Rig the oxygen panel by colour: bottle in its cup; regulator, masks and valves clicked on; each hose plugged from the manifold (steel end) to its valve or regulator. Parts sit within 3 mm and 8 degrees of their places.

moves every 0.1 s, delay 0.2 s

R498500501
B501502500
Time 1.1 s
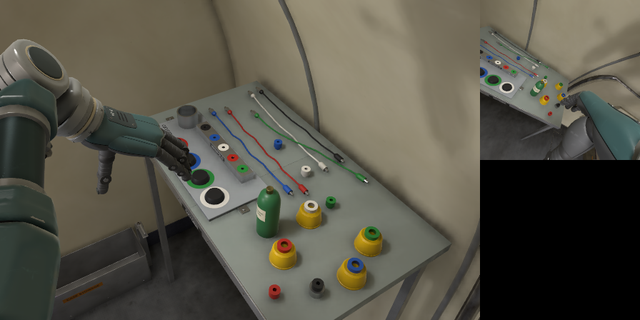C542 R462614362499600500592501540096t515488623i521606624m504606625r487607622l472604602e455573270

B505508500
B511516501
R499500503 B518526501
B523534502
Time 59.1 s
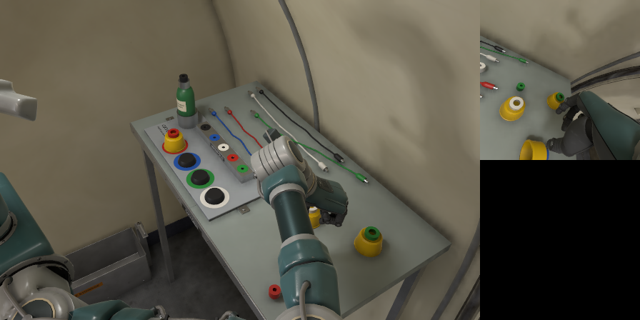C542 R539672388500600500598500521040t515511627i521587628m505545603r490540566l479539560e516626300

Rm500501494
hold
hold
R498501498503498501500t500506502i500494501
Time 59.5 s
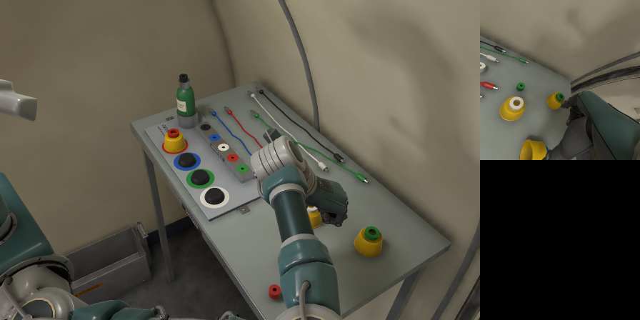C542 R539672388500600500598500521069t515489623i515602625m506543576r490540566l479539560e516626300

R497502496507496503500t500512502i500488501
R496504493511493506500t500511501i500489500
R496504491513491507500t500511500
R495506490515490507500t500509499i500494499
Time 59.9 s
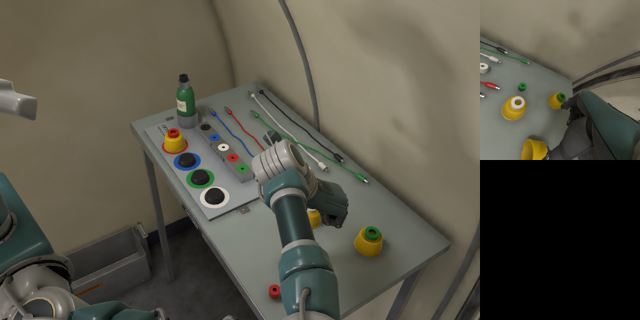C542 R539673388498600504597501523062t515493624i515596627m506544574r490540566l479539560e516627296

R495506490516490507500t500511500i500489500
R495506491516489508500t500512500i500494500
R495506491515489508500t500505500i500495500
R495507491515489508500t500503500i500497500
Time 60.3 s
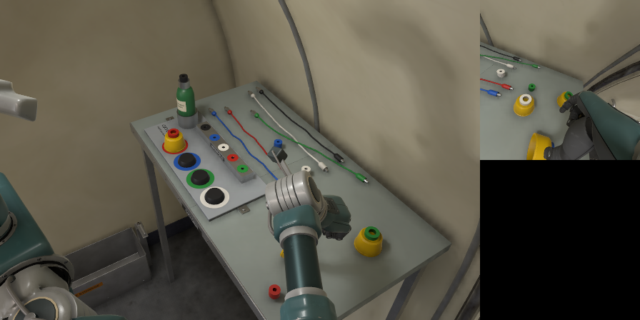C542 R537675385487597523593504536044t515506624i515585625m506544574r490540566l479539560e512633282

R495508491515490508500t500498500i500499500
R495507491516490509500t500503500i500496500m500500499
R495507492516490509500t500501500i500499500m500499500
R496508493515490508500t500502500i500497500m500499500
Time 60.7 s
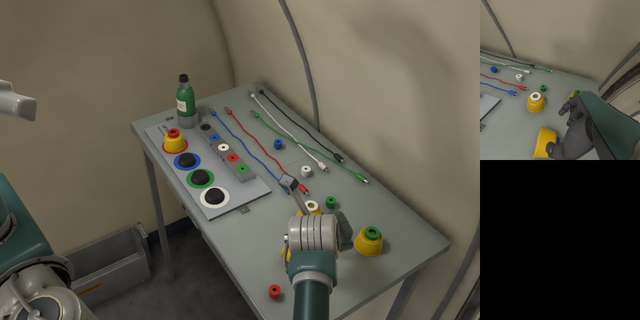C542 R535678382472588539586504550035t515512625i515580625m506544574r490540566l479539560e506638270

R497509495513491506500t500508499i500492499m500500499r500500498l500500499
R498513497509495504500t500501500i500501500m500501500r500499500l501500500
R498516498504498502500i500502500r500500501
R497512499m500500501r500500501l500500501
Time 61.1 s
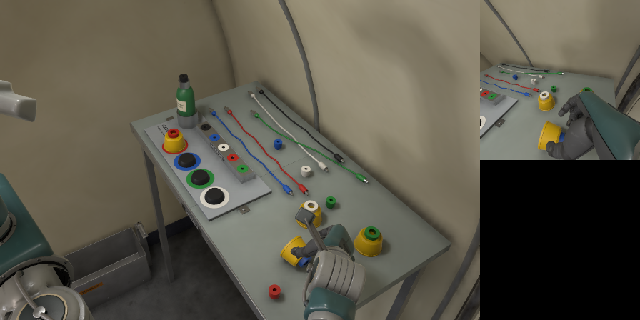C542 R534681379458574552579501562030t515515624i515576625m506543574r490540566l479539559e502642263

R498505500500499500500t500499500
hold
hold
R498499500
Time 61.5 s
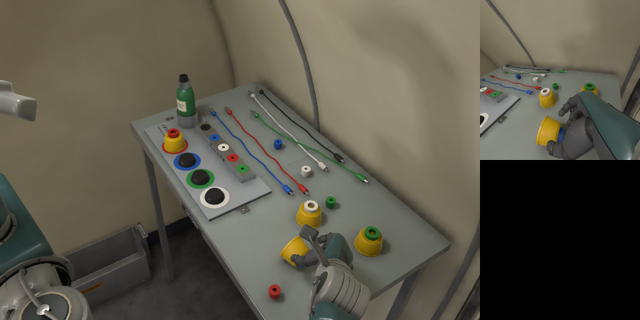C542 R534685379456572554577500563031t515515624i515578625m506544574r490540566l479539560e501643263

R498500500
R499503499
R499505499
R500506499500501500500
R500505500
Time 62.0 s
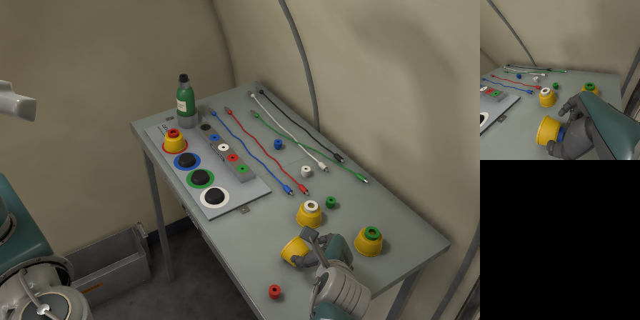C542 R534686378455572554577500564031t515515624i515578625m506544574r490540566l478539560e501643263

R499505499
R499505500
R499505499
R499505500
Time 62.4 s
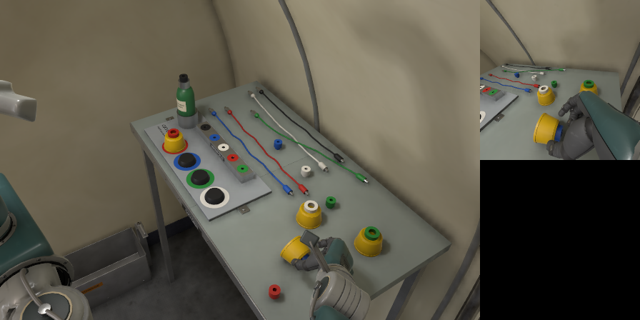C542 R534689378456572554578500563031t515515624i515578625m506544574r490540566l478539560e501643263

R499506500
R499506500
R499505500
R498505500
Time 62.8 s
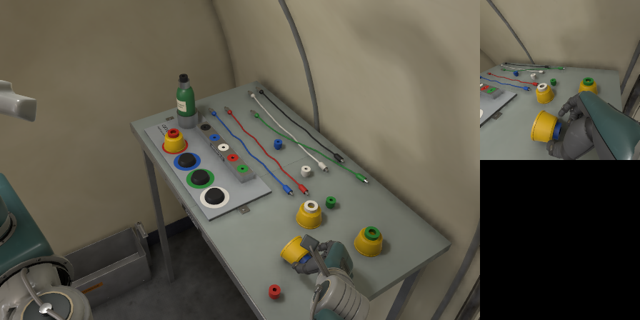C542 R535691378456572554578500563031t515515624i515578625m506544574r490540566l478539560e501644263

R498505501
R498505501
hold
hold
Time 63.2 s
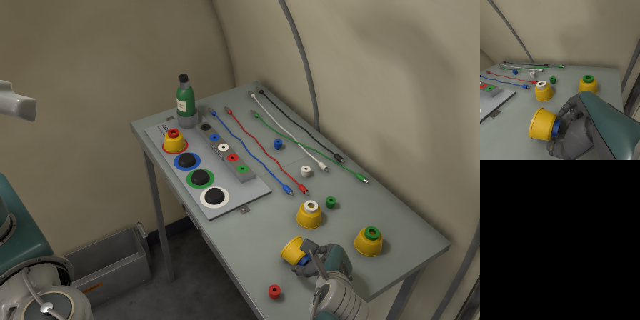C542 R535694378456572554578500563031t515515624i515578625m506544574r490540566l478539560e502644263

R498499500
hold
Rt500501500i500499500
Rt500505500i500495500
hold
Rt500505500i500495500
Rt500504500i500495500
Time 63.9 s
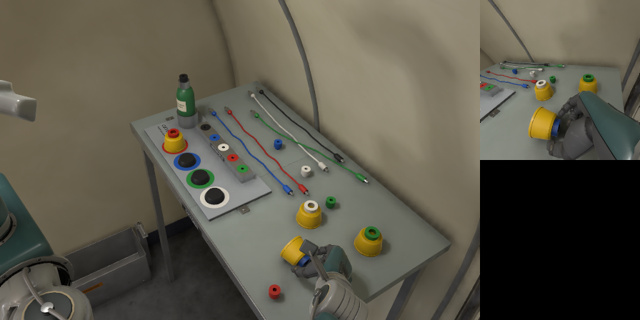C542 R535694378456572554578500563029t515516624i515577625m506544574r490540566l478539560e502644263

Rt500504500i500495500
Rt500504500i500495500
Rt500504500i500495500
Rt500504500i500495500
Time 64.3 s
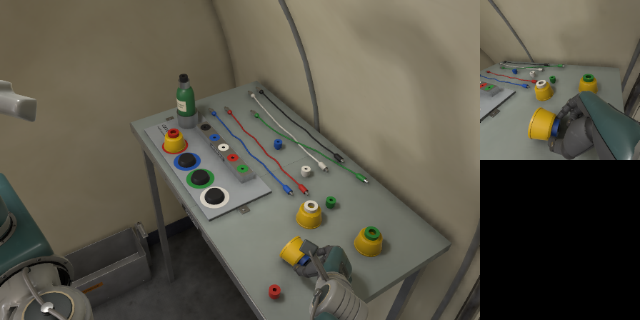C542 R535694378456572554578500563021t515522624i515571625m506543574r490540566l478539560e502644263

Rt500504500i500495500
Rt500501500i500498500
Rt500505499i500495499m500500499r500500499l501500499
Rt501510497i501491497m500500497r500500497l501500497
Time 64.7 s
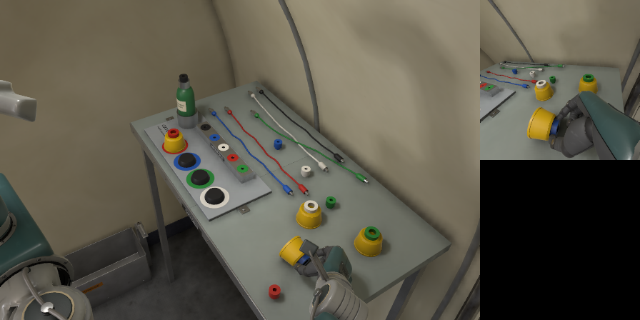C542 R535694378456572554578500563016t515525625i515567626m506543574r490540566l478539560e502644263

Rt501511497i501490497
Rt500512497i501489497m500500497r500500497l501500497
Rm500500497r500500497l501500497
Rm500500497r500500497
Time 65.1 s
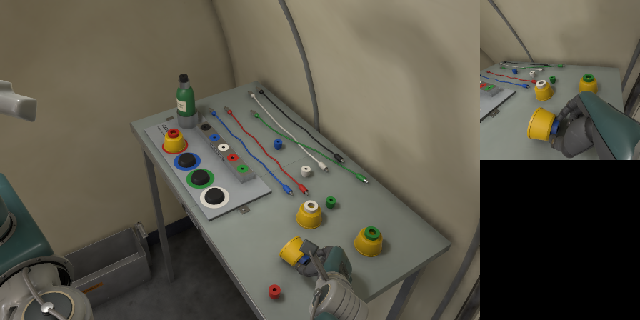C542 R535694378456572554578500563014t515526624i515566625m506544571r490540563l479539557e502644263

Rt501511498m500500497r500500497l500500498
Rm500500497r500500497l500500498
hold
Rm500500497r500501498l500501498
hold
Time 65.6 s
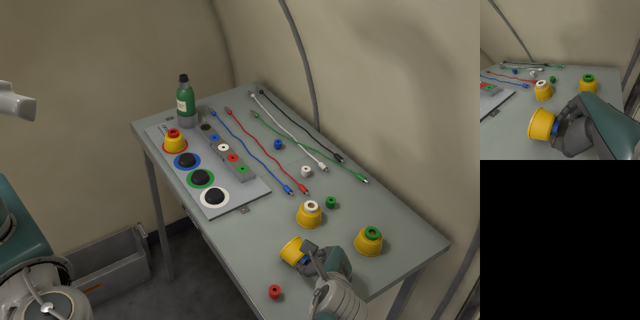C542 R535694378456572554578500563014t515526624i515565625m506544567r490540560l479539554e502644263

hold
R498487500m500501498r499501499l500501499
R498476500499500499500
R498473501495500495500
R497480502491500491500r500501499l500501499
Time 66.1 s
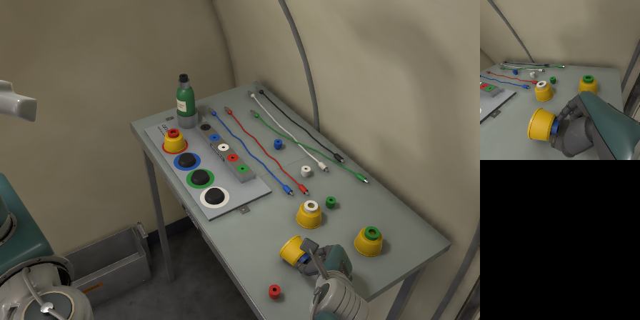C542 R535691378456572554578500563014t515526624i515565625m506544564r490541557l479540552e502644263

R497487503487500488500
R497492503485500487500
R497495503484500486500e507492512
R497496502485500486500e508491513
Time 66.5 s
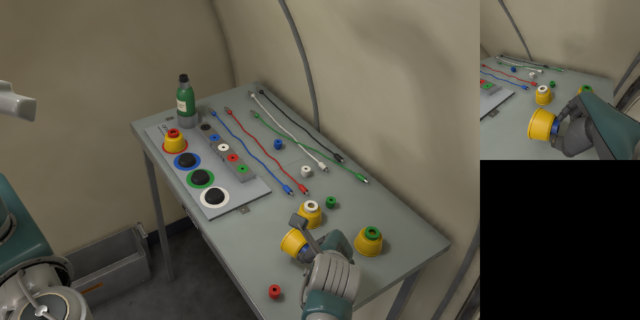C542 R534685378465583543577500563014t515526624i515565625m506545563r490542556l478542551e502642264

R496496503485500486500e509492515
R496496503485500486500e510494517
R496496504484500486500e511492519
R496496503484500486500
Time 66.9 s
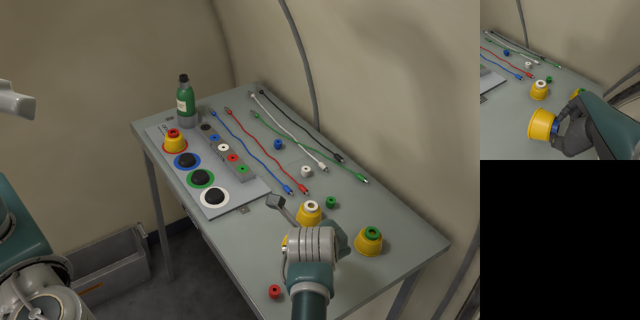C542 R534684378482595524577499564014t515526624i515565625m506545563r490542556l478542551e506639269

R495497504484500486500
R495497504485500486500
R495498504485500486500
R495498504484500486500
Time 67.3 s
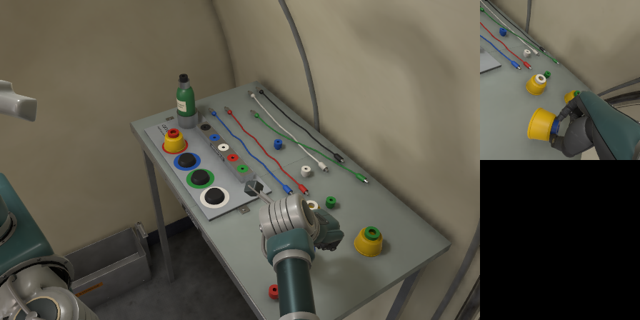C542 R534683379500600501577499564014t515526624i515565625m506545563r490542556l478542551e510635278

R495498504484500486500
R495498504484500487500
R495499503484500487500
R496499504485499486500
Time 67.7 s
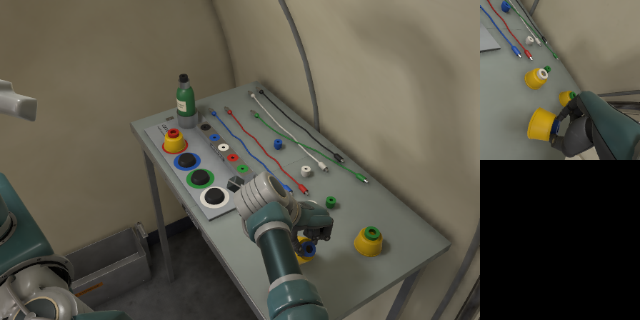C542 R533682379519596480577499564014t515526624i515565625m506545563r490542556l478542551e515632289

R496499504485499486500e504489532
R495499503484500486500
R495500503484500486500
R495503503485500487500
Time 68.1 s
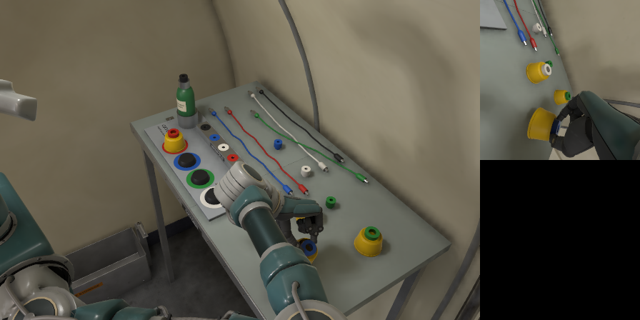C542 R533681380536584460576499565014t515526624i515565625m506545563r490542556l478542551e517628302

R496504503486500487500e498490534
R497505502487500489500e496487532
R498509502491500492500e497493524
R498514501495500496500
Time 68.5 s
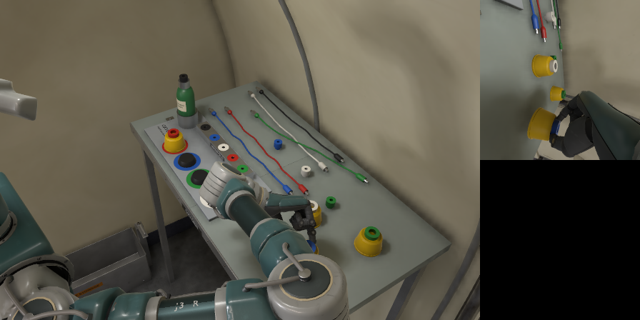C542 R532682380549566444576499565014t515526624i515565625m506545563r490542556l478542551e518625316

R498511500
hold
R498500500
hold
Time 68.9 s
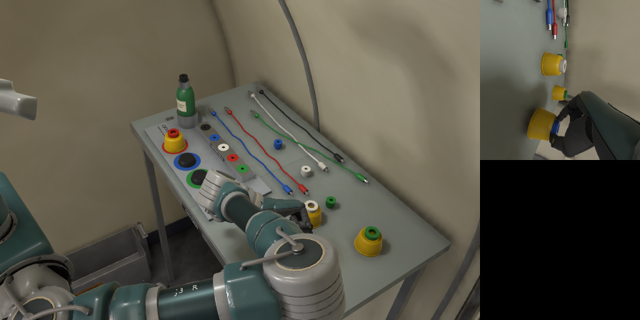C542 R532686381553559439576500565014t515526624i515565625m506545563r490542556l478542551e517624323

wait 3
R499501500
R498502501
R498504501
R498504502
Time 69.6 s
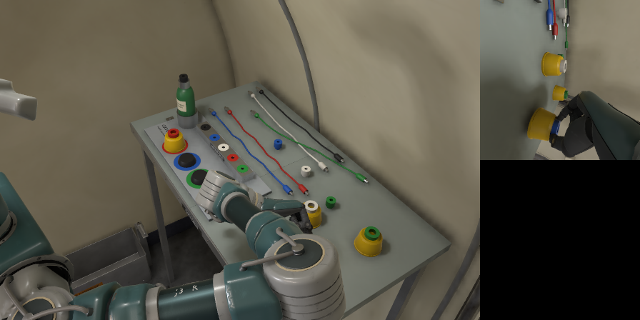C542 R532686381553560439576500566014t515526624i515565625m506545563r490542556l478542551e517624323

R499504501
R499503501
R498503500
R498504500
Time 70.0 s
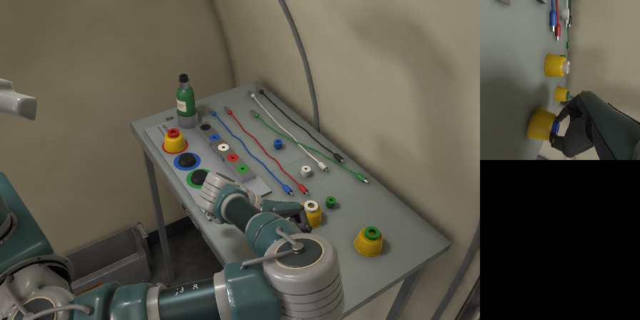C542 R532688381553560439576500566014t515526624i515565625m506545563r490542556l478542551e517625324

R498504500
R499504500
R499499500
hold
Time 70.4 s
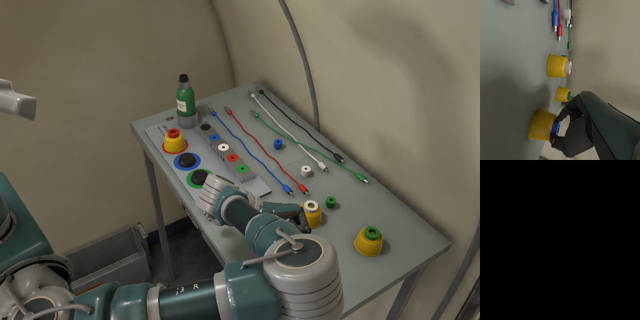C542 R532689381553560440576499566014t514526624i515566625m506545563r490542556l478542551e517626325

hold
hold
hold
hold
Rt501506499i501493499r500501500
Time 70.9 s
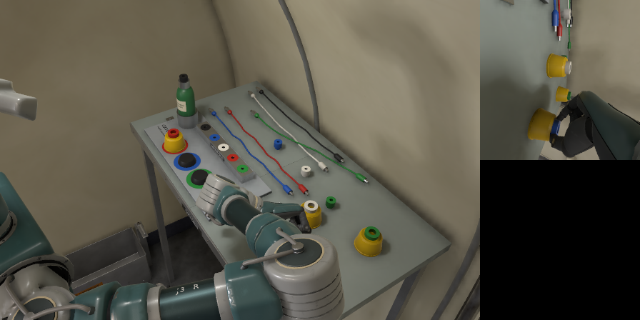C542 R532689381553560439576500566014t514526624i515565625m506545563r490542556l478542551e517626325

Rt500501500i500499500r500501500
Rt500499500i500501500r500499500
Rt500499500i500501500r500499500
Rt500498500i500502500
Rt500497500i500502500
Rt500492500i500508500m500499503r500499502l500499502
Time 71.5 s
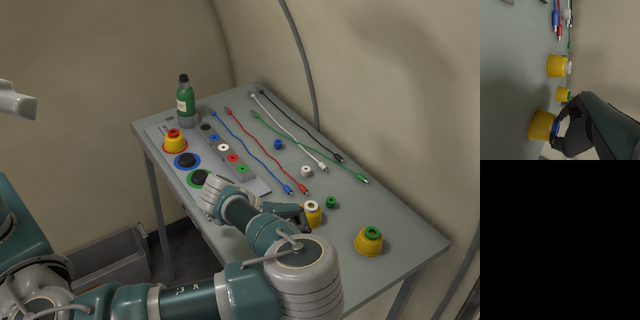C542 R532689381553560439576500566017t514524625i515568626m506545563r490542556l478542551e517626325

Rt501491500i500510500m500499507r500499504l500499503
Rm500498507l501497504
Rm500500506r500499506l501499505
Rm500500505
Rr500500504l500500503
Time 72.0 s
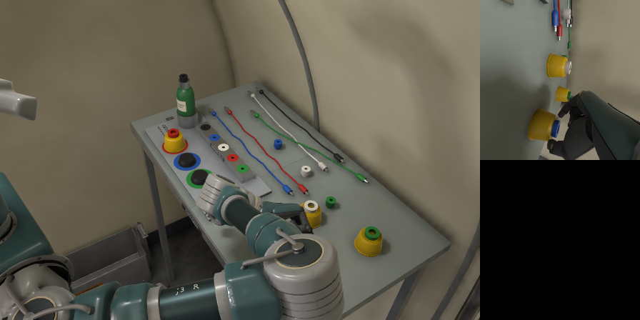C542 R532689381553560439576500566029t515516625i515577626m506543569r490541560l478540554e517626325

Rr500500502
Rr500500502l500500502
hold
hold
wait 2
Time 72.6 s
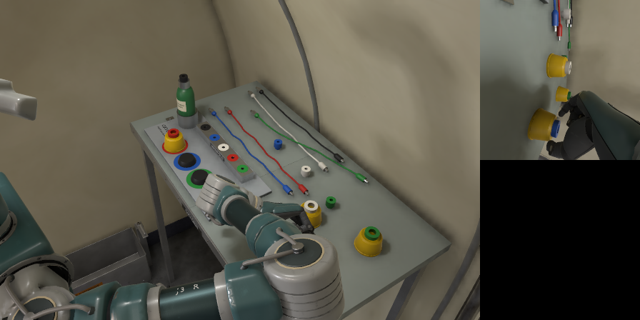C542 R532689381553560439576500566031t515515625i515578626m506543574r490540566l478539559e517626325

R495491504500500501500e498490502
R491483508e494479509
R490479510
R491483508
R495490504
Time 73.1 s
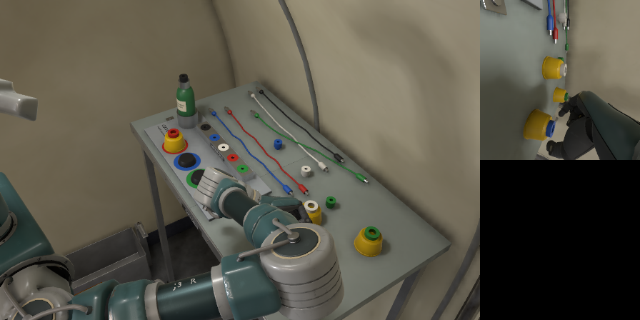C542 R530685383552560440575500566031t515515625i515578626m506543574r490540566l478539559e516622326

hold
hold
hold
hold
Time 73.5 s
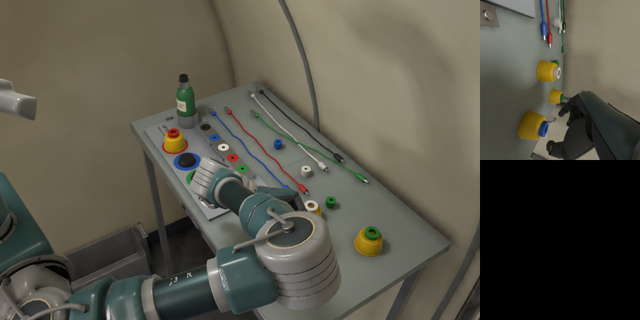C542 R529682385552560440576500566031t515515625i515578626m506543574r490540566l478539559e515618328

hold
hold
R498500501
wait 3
Ri500501500
Rt500497500i501505500m500500504
Rt500489501i503513501m499505523
Rt500480500i505518500m498529544
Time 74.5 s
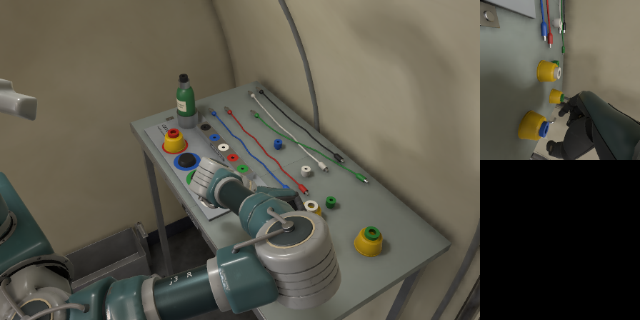C542 R529682385552560440576500566031t515515625i515578626m506543574r490540566l478539559e515619328

Rt500477498i506522498m498554545
Ri506515497m499552529
Rt500491498i504509498m503538508
Rm502518500
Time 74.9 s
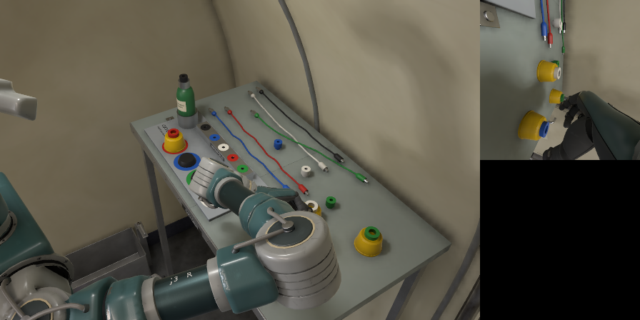C542 R529682385552560440576500566070t515497625i519597626m504567617r490540566l478539559e515619328

Ri501501500
hold
hold
hold
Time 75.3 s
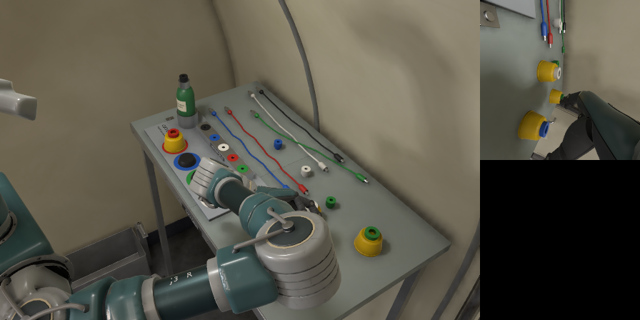C542 R529682385552560440576500566096t515488623i523606624m506606625r490540566l478539559e515619328

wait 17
R499499499503501502500t500505501i500497501m500498500
R500497498506502504500t500512501i500489501m500493500
R502495496510504506500t500516501i500484501m500488500
R503495496513505507500t500514500i500487500m500488500
R503494496515506509500t500513500i500489500m500488500
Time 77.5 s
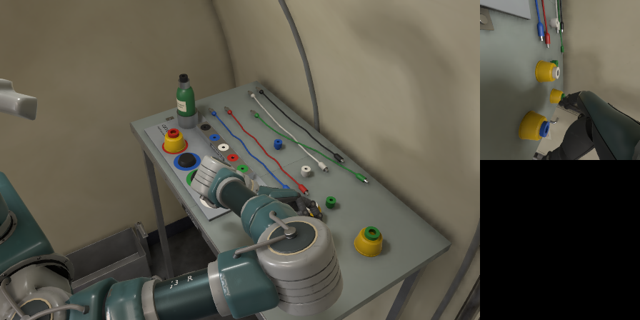C542 R529681385549565442577500564090t515495624i524598625m506602625r490540566l478539559e515619326

R503494496515506509500t500513500i500488500m500488500
R503494495515506509500t500513500i500488500m500488500
R502495495515506509500t500505500i500490500m500488500
R503495495515506510500t500503500i500495500m500494500
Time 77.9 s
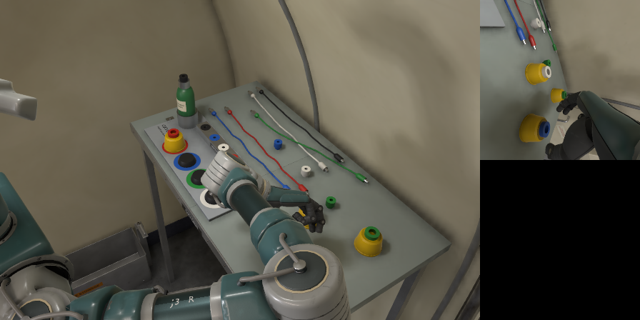C542 R530680383536581454582496557057t515512624i524582625m506587625r490540566l478539559e517620316

R503495495515506510500t500502500i500497500m500495500
R503495495515506509500t500501500i500499500m500499500
R502495494515506509500t500505500i500497500m500497500r500501499l500500499
R503495494515506509500t500499500i500499500m501500500r500501500l501500500
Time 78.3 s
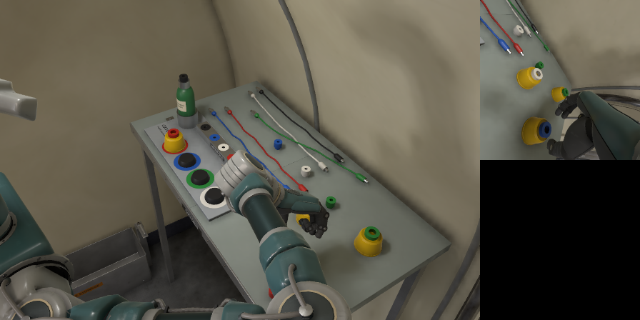C542 R531679382521593470587496549044t515517624i524575625m506578625r490540566l478539559e517623305

R503496494515506509500t500504500i500498500m500497500r500500499
R503497495513505509500t500499500i500501500m500499500r500500501l500500501
R502498496512505508500
R501503497509503505500t500499500
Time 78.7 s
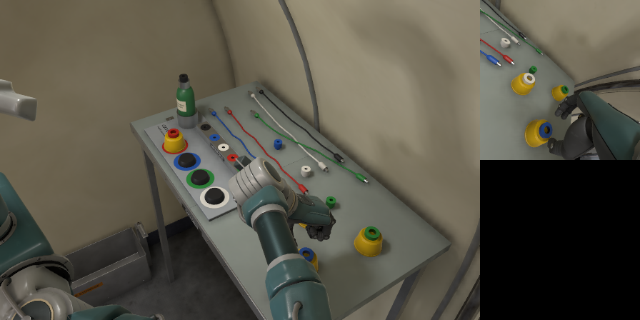C542 R532678380507599489591498541040t515519624i523573625m506576625r490540565l479539559e515626293

R500507497505502503500i500501500
R499506499502501501500
R499502500
hold
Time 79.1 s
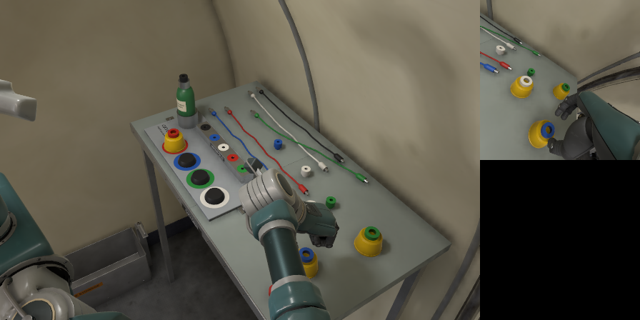C542 R533679379500600500593500537041t515519624i524574625m506575625r490540566l478539560e514629287

hold
R498509500
R499518500
R499522500
R499518501
